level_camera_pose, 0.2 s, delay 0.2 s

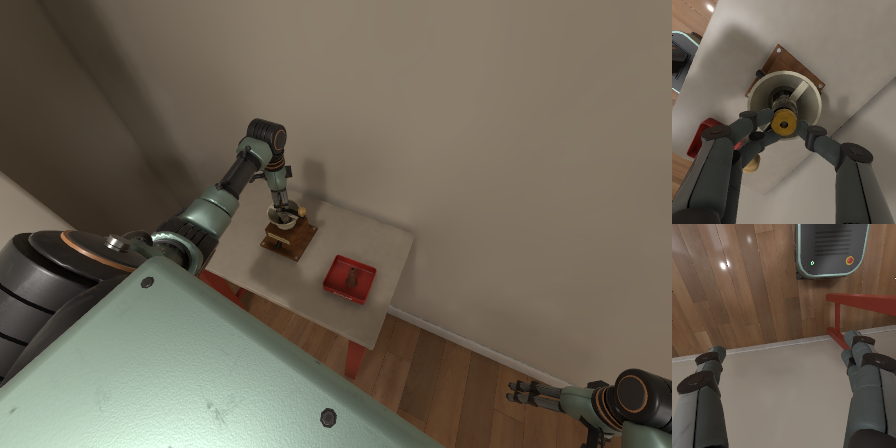R 428 679 28, 0 100 0, -85 0 52, 126, tips 0 -75 146, 12 74 147, -12 74 147. L -161 653 557, 0 100 0, -16 0 99, 18, tips 0 21 145, 12 -19 148, -12 -10 146. Base. Head 32 54. Camera 848, 0 81 59, 100 0 0
R607670257500600500415500552126t500500500i500500500m500500500 L460663389500600500484500599018t500500500i500500500m500500500 B500500500 E500500

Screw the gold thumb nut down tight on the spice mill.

L459659389500600500482500598043t500514500i500486499m500480500
